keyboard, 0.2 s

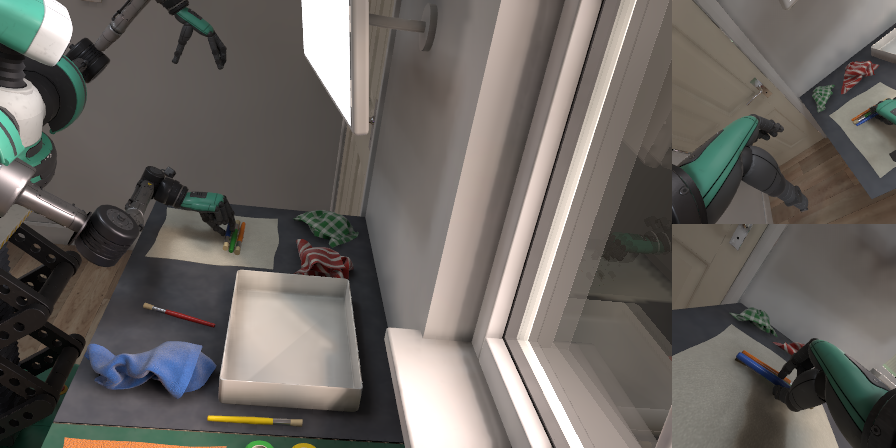R -179 781 1489, 51 86 3, 86 -51 4, 4, tips 15 34 124, 16 59 126, 7 45 62, -10 43 56, -22 42 51. L -312 428 1744, 0 100 0, -100 0 -5, 96, tips 15 12 123, 21 -106 124, 4 -106 125, -13 -107 122, -28 -104 102. Base. Camera 808, 6 44 90, 99 -13 0

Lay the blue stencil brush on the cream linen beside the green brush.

R> z2 thumb 0 -1 0 index 0 2 0
